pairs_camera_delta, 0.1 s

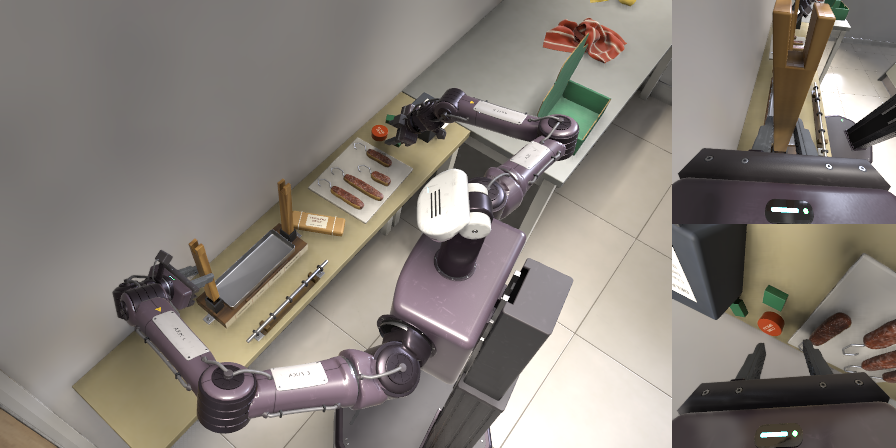R 170 -281 1825, -46 9 88, -21 95 -21, 53. L -313 117 1393, 51 -19 84, 77 53 -35, 27. Base. Camera 2230, 2 -56 -83

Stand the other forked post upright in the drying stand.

R: position x=+7 y=-6 z=+5 rotation rx=-3.5 ry=+5.5 rz=+6.5 | L: position x=+0 y=+0 z=+0 grip=-27 | base forward=+0 left=+0 turn_left=+0.0
